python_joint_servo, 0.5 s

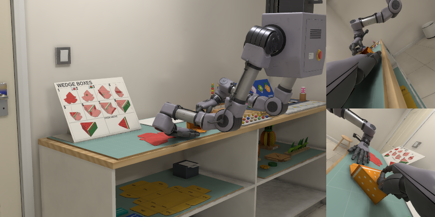R joints 16 -3 96 46 -83 -58, 532 -97 841, 14 29 -95, 40 86 32, 0, tips 33 78 94, 27 113 120, 5 40 64, -11 37 59, -27 36 54. L joints 15 6 82 64 -94 -85, 459 131 761, 0 -36 -93, 0 93 -36, 29, tips 56 -104 74, 30 -143 97, 5 -153 102, -20 -145 98, -44 -122 85. Torso joints 454. Base. Camera -736 1781 1297, 62 -77 -17, -78 -63 0
right.servo_j([0.272, -0.047, 1.671, 0.804, -1.453, -1.019])
right.gripper.move(0.000)
right.move_thumb(0.033, 0.078, 0.094)
right.move_index(0.027, 0.113, 0.120)
right.move_middle(0.005, 0.040, 0.064)
right.move_ring(-0.011, 0.037, 0.059)
right.move_little(-0.027, 0.036, 0.054)
left.servo_j([0.260, 0.102, 1.427, 1.116, -1.643, -1.476])
left.gripper.move(0.029)
left.move_thumb(0.056, -0.104, 0.074)
left.move_index(0.030, -0.143, 0.097)
left.move_middle(0.005, -0.153, 0.102)
left.move_ring(-0.020, -0.145, 0.098)
left.move_little(-0.044, -0.122, 0.085)
torso.move(0.454)
base.move(0.000, 0.000, 0.000)

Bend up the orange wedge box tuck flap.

right.servo_j([0.306, -0.043, 1.616, 0.799, -1.442, -1.031])
right.move_thumb(0.033, 0.078, 0.095)
right.move_index(0.027, 0.108, 0.122)
right.move_little(-0.027, 0.036, 0.055)
left.servo_j([0.269, 0.071, 1.415, 1.084, -1.639, -1.477])
left.move_middle(0.005, -0.152, 0.103)
left.move_ring(-0.020, -0.145, 0.097)
left.move_little(-0.044, -0.122, 0.084)
base.move(0.000, 0.000, 0.001)
